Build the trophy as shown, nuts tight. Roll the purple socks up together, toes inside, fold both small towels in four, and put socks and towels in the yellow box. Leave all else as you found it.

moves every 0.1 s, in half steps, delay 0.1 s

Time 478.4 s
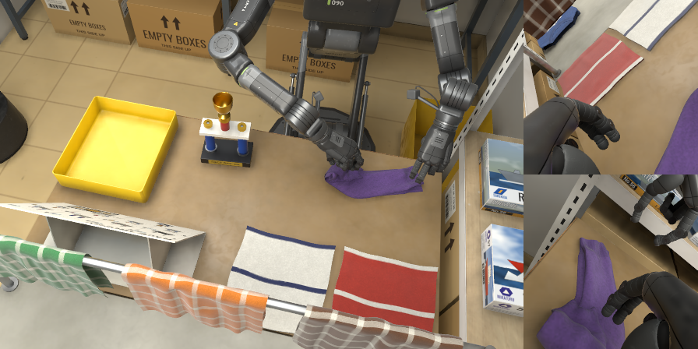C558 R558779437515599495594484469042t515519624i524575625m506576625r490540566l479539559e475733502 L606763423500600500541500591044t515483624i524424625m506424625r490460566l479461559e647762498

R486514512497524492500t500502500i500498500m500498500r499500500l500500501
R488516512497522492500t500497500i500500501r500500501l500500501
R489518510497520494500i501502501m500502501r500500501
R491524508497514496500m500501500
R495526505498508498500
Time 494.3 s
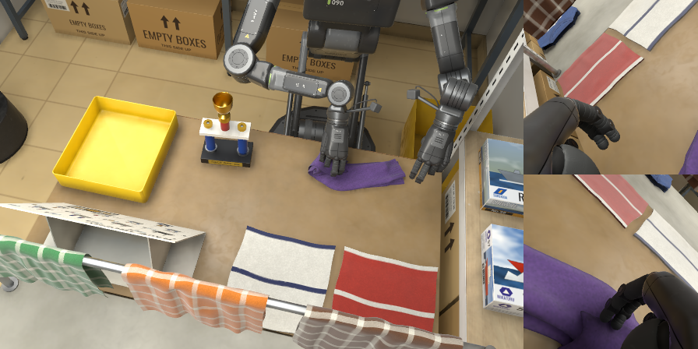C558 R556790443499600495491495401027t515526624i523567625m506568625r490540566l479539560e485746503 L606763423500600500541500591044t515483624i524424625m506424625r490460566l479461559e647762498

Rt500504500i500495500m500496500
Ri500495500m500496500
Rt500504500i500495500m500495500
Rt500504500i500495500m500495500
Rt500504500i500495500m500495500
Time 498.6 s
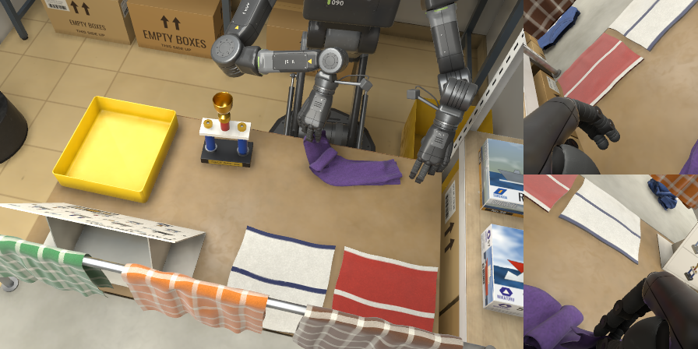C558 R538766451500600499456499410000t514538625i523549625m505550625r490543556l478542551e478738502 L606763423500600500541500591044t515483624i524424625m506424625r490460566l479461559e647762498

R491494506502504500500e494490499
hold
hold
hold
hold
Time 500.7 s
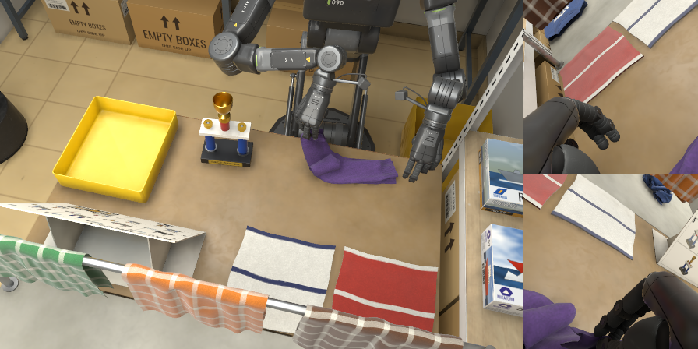C558 R536765452500600500454500411000t514538625i523549625m505550625r490543556l478542551e476736502 L601768427500600499530501595044t515483624i524424625m506424625r490460566l479461559e645766501

L461536535498472500500
L461536535498470500500
L461536535500472500500
L463538532500474500500
L468538527500480500500
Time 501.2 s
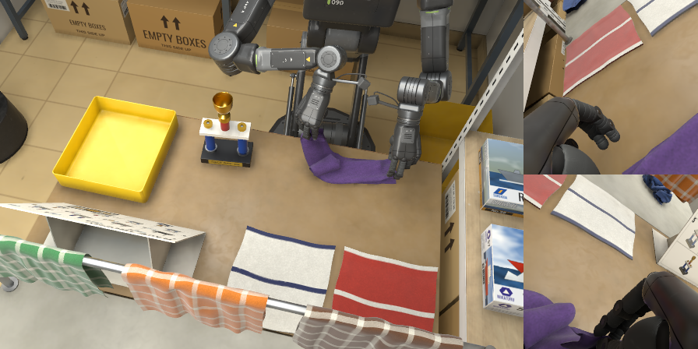C558 R536765452500600500454500411000t514538625i523549625m505550625r490543556l478542551e476736502 L592777435500600498507502600044t515483624i524424625m506424625r490460566l479461559e637773508

L473540523498486500500
L482538517500492500500
L488538514500496500500
L493530509
L495524507
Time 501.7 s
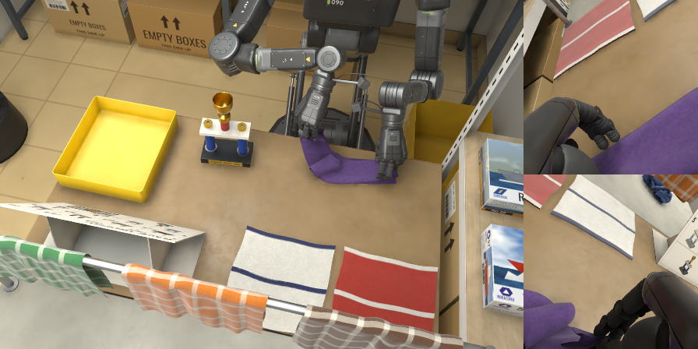C558 R536765452500600500454500411000t514538625i523549625m505550625r490543556l478542551e476736502 L587787439500600498497502600044t515483624i524424625m506424625r490460566l479461559e633778514

L497516505
L499512504
L498504502
hold
hold
R502502502498502500500e500496498 L504498499
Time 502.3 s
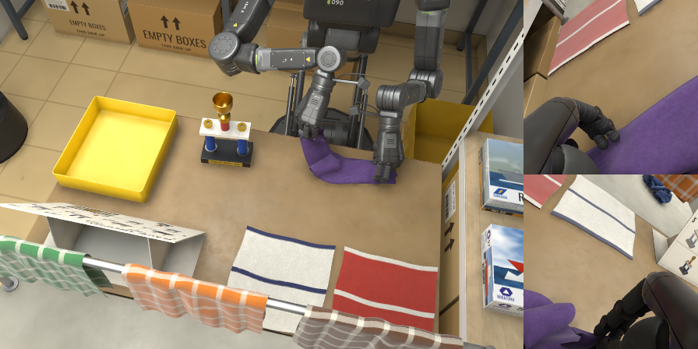C558 R536765452500600500454500411000t514538625i523549625m505550625r490543556l478542551e476736502 L586791440500600498497502600044t515483624i524424625m506424625r490460566l479461559e633779517

R502508502498504500500e499492496 L510498496500498500500
R504514501500506500500e503492493 L517498491500496498500
R504516501500508500500e505494495 L522500488500494498500
R508518501500510500500e510502496 L524498486498494500500
R508520501500510500500 L524498486498494500500
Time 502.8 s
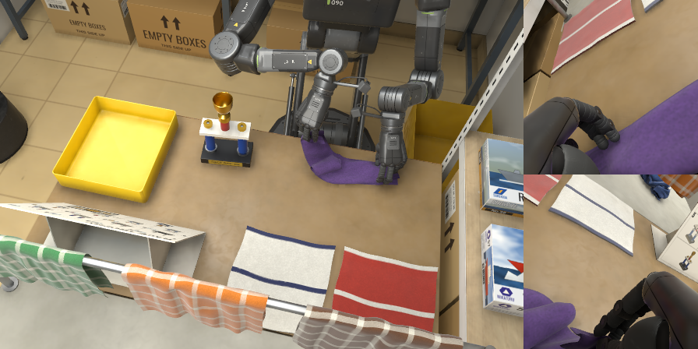C558 R537768452500600500451500413000t514538625i523549625m505550625r490543556l478542551e477734501 L589791438501600498495502600044t516483624i524424625m506424625r490460566l479461559e634779516

R508524501500510500500 L524500486500494500500t499499500
R506522501500510500500 L522498486500494500500
R506520501500508500500 L522498486500494500500
R506520501500508500500 L522498486500494500500
R509520503500508500500 L524500486500494500500t499499501
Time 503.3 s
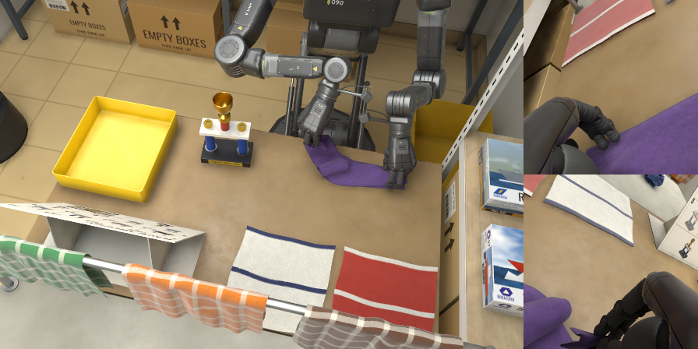C558 R539773452500600500444500417000t514538625i523549625m505550625r490543556l478542551e480737501 L594791434500600498490502599044t515483624i524424625m506424625r490460566l479461559e636778515

R509520503498510500500 L524498488498494500500
R506518501498508500500 L522498488498494500500
R504516501500508500500 L518500489498494500500
R504510501 L513500492
R502506502500504500500 L510500496500498498500t500499499
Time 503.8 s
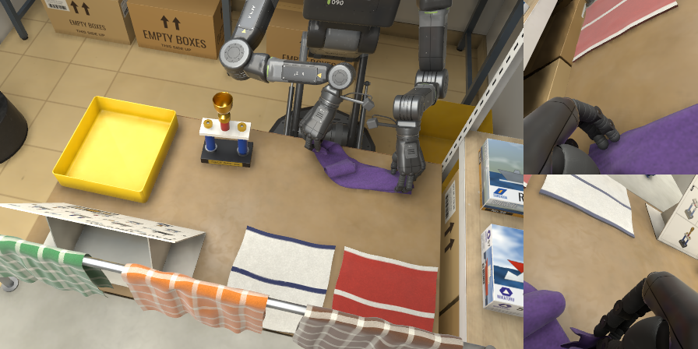C558 R540779452500600500438500422000t514538625i523549625m505550625r490543556l478542551e483740501 L600791431500600498485502599044t515483625i524424625m506424625r490460566l479461559e637777514

R502502502 L506500499
R500500502
hold
hold
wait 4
R500496502500494500500 L500498500500496500500
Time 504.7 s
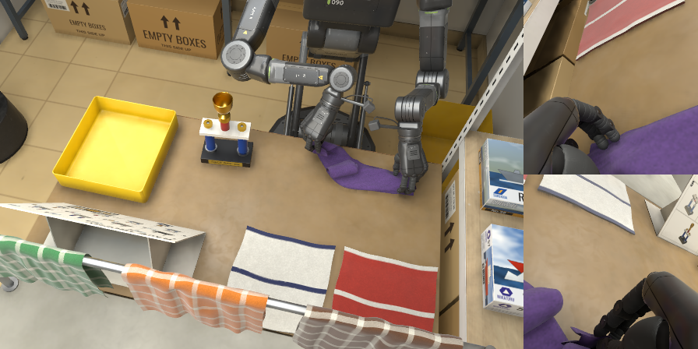C558 R541780452500600500437500423000t514538625i523549625m505550625r490543556l478542551e484741501 L601791430501600498484502599044t515483624i524424625m506424625r490460566l479461559e637777514

R502498500500490500500 L502498498500492500500
R504498499500486500500 L502498498498488500500
R504500499500484500500 L504500497498488500500t500499500
R504500499500482500500 L504500497500488500500
R504500499500482500500e486490500 L504498497500488500500
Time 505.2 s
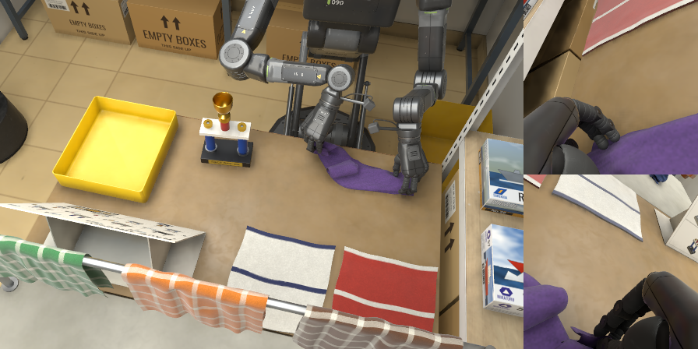C558 R542780451500600500445500417000t514538625i523549625m505550625r490543556l478542551e483741501 L602791429501600498476502597044t515483624i524424625m506424625r490460566l479461559e636777513

R504500497500482500500 L504500497500486500500
R504498497500482498500 L504500497498486500500
R504500499500482498500 L503498495498488500500e501494492
R504500499498482500500 L503500495500488500500e506492489
R503502495498484500500 L503500495500486498500t501498500e508490487
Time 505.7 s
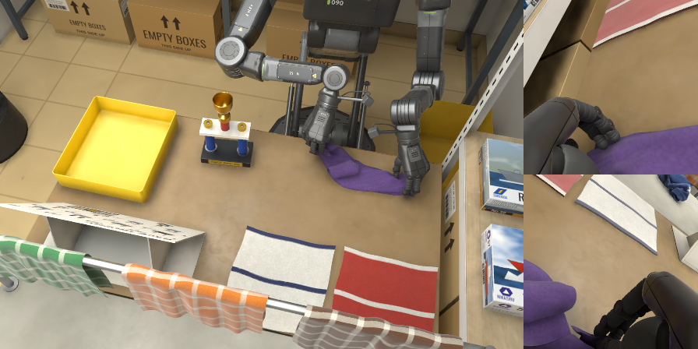C558 R543780450500600500458500409000t514538625i523549625m505550625r490543556l478542551e479739502 L602791428500600498466502594044t514483624i524424625m506424625r490460566l479461559e633777512

R505502493500484500500 L504500497500486498500
R505502491500482500500 L504500497500486500500
R503502491500482500500 L504500497500488500500e497496492
R503502491500482500500 L503500495498488500500
R502502489500484498500 L503500495498488500500t502499500
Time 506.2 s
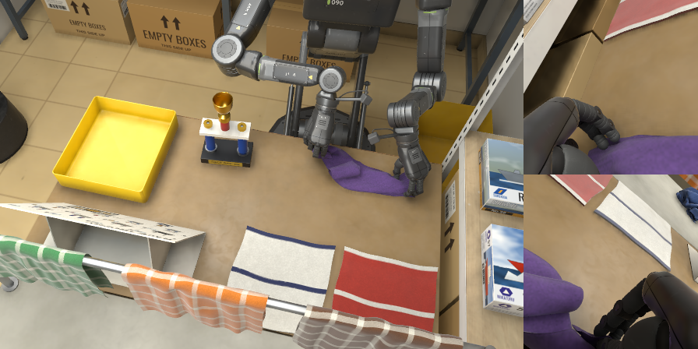C558 R544781448500600500473500404000t514538625i523549625m505550625r490543556l478542551e477738502 L603791427501600499455502589044t514482624i524424625m506424625r490460566l479461559e633775509

R504502489500484498500 L502500498500488500500
R504502489500484500500 L502500500500488500500e503494491
R503500493500486500500 L502500500500492498500
R501500496500490500500 L504500497498494498500e513492490
L502500500e509494494
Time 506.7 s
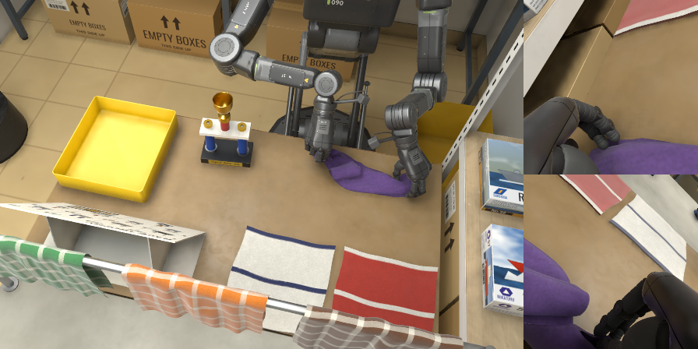C558 R544782446500600500485500401000t514538625i523549625m505550625r490543556l478542551e476737503 L604791426501600498447502585044t515482624i524424625m506424625r490460566l479461559e633774507

R500498500498498500500 L500500502500498500500
L500500502
hold
hold
L500500502498506500500
L500500502498514500500
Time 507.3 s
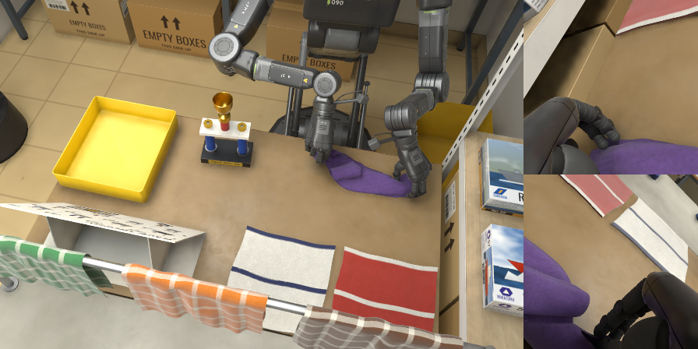C558 R544782445500600500487500401000t514538625i523549625m505550625r490543556l478542551e475737503 L604791425501600499446502584044t515482624i524424625m506424625r490460566l479461559e634773506

L500500502500522500500
L500500502500526500500
L500500502500530500500t499499500
L502498502500532500500
L502498502500534500500
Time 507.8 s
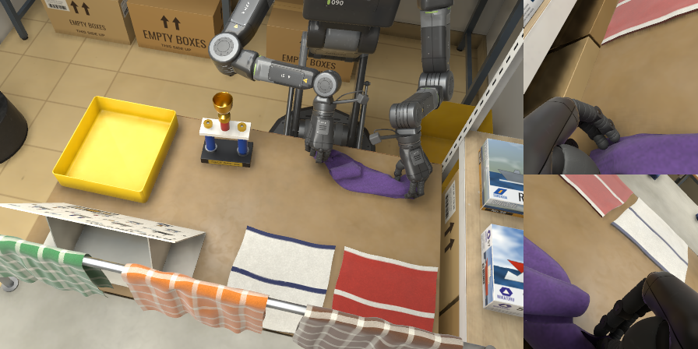C558 R544782445500600500487500401000t514538625i523549625m505550625r490543556l478542551e475737503 L604791425501600498462502592043t517482624i524424625m506424625r490460566l479461559e639773508

L502498502498534500500t498500500
L501498504498534500500
R500498502 L501498504498532500500
L500498502500532500500
L500496500500532500500t498501500
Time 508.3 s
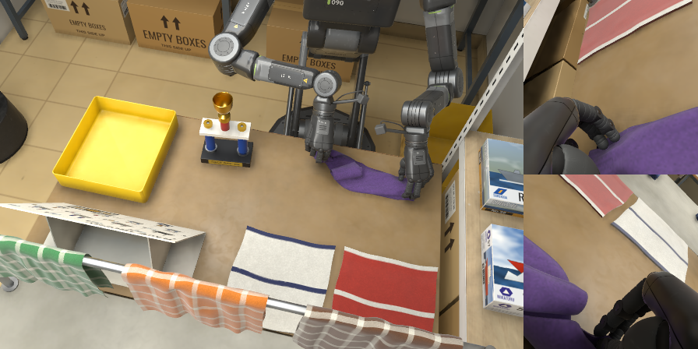C558 R544782445500600500487500401000t514538625i523549625m505550625r490543556l478542551e475737503 L604791426500600498490502599043t515482624i524424625m506424625r490460566l479461559e646772509

L502480500500532500500t498501501
L504462497502532500500
L506448497502532500500t500501500
L508444497502530502500t501500499
L512442496502524502500
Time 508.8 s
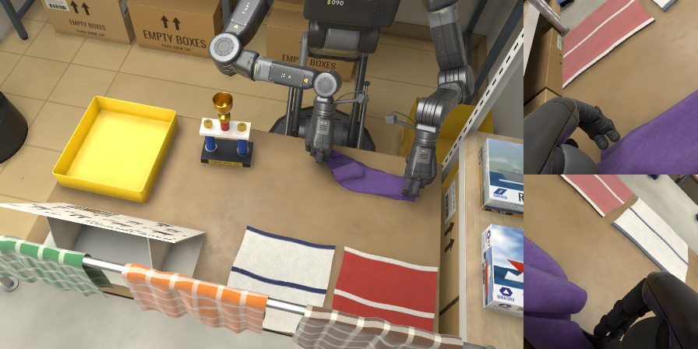C558 R545783445500600500487500401000t514538625i523549625m505550625r490543556l478542551e475737503 L605785425501600499517501598044t514483625i524424625m506424625r490460566l479461559e653768507

L514440496502518500500t501500500
L515440496500516500500
L515442496500516500500
L514446496500516500500
L512454496500512500500
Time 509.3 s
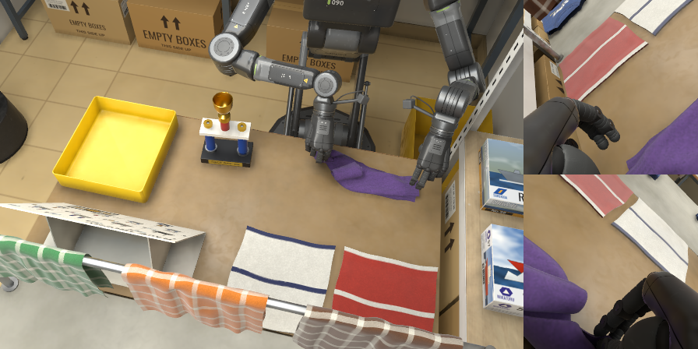C558 R545782445500600500487500401000t514538625i523549625m505550625r490543556l478542551e475737503 L608771423500600500534500594044t515483624i524424625m506424625r490460566l479461559e657761501

L508464499500510500500
L506476499500506500500
L502488502
hold
L502496500500500500500
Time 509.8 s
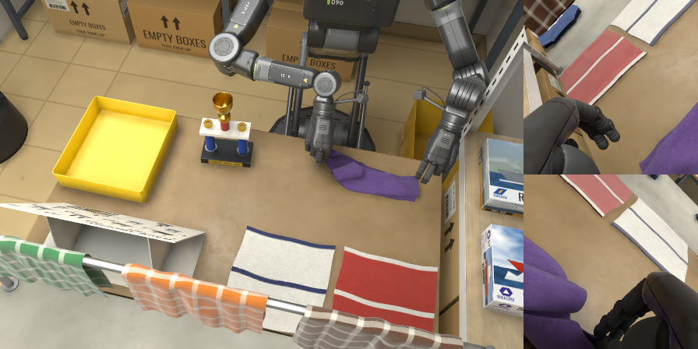C558 R544782445500600499487499401000t514538625i523549625m505550625r490543556l478542551e475737503 L610763423500600500541500591044t515483625i524424625m506424625r490460566l479461559e658757498

L502498500
hold
hold
Le494506501
Le470520501
Le448534502
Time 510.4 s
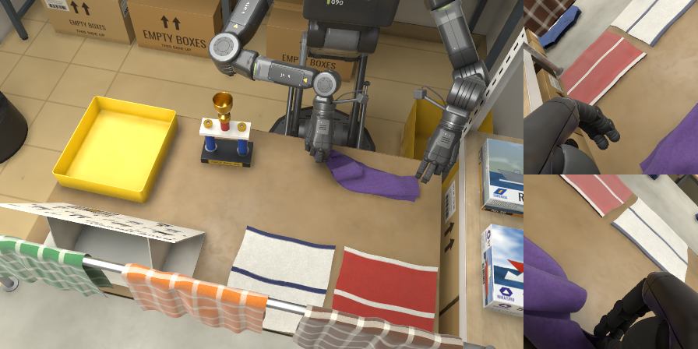C558 R544782445500600499487499401000t514538625i523549625m505550625r490543556l478542551e475737503 L610763423500600500542500591044t515483625i524424625m506424625r490460566l479461559e658757498

Le434538503
Le431532501
Le433526501
R498498502
Le478506500
